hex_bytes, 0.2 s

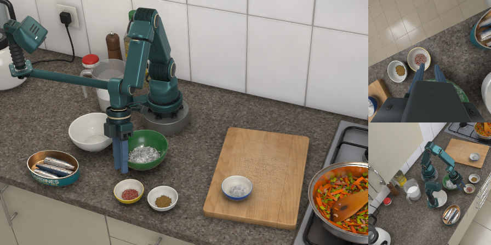R -236 1155 1219, -5 94 -35, -61 25 75, 26. Camera 2128, -3 64 77, 100 5 0

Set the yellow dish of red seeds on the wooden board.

8068068BF800800800AD9
